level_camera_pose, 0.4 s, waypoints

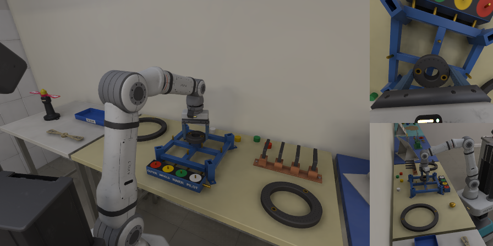R 31 459 813, 0 100 0, -99 0 15, 87. Base. Camera 560, -2 43 90, 100 4 0
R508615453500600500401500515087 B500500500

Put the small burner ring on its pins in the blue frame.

R508616453500600500401500515076
